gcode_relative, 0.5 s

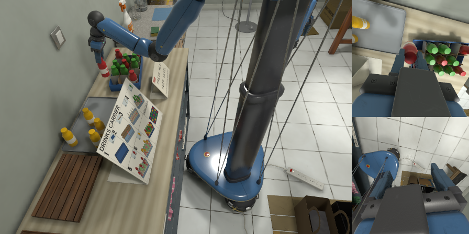R 321 -495 975, 0 0 -100, 0 -100 0, 94. L 372 676 1066, 9 24 -97, 94 -34 0, 29. Base. Camera -736 491 1761, 64 -11 -76, -25 -96 -7

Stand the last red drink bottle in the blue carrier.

T2 G91 G1 X47.4 Y-25.0 Z-14.6 A0.0 B0.0 C0.0 S23.2
